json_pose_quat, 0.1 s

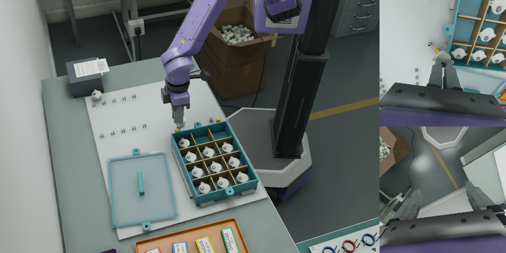R 330 -75 273, 0 0 -100, 0 100 0, 94. L 370 510 113, 1 0 -100, -32 95 0, 10. Base. Camera 295 1407 1036, 3 -68 -73, -100 -5 1
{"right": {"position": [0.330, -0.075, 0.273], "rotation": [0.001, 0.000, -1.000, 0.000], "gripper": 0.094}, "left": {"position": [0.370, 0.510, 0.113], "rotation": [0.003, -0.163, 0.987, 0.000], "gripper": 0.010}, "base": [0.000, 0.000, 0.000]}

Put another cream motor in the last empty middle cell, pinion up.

{"right": {"rotation": [0.000, 0.000, -1.000, 0.000]}, "left": {"position": [0.309, 0.529, 0.102], "rotation": [-0.002, -0.176, 0.984, 0.001], "gripper": 0.000}}
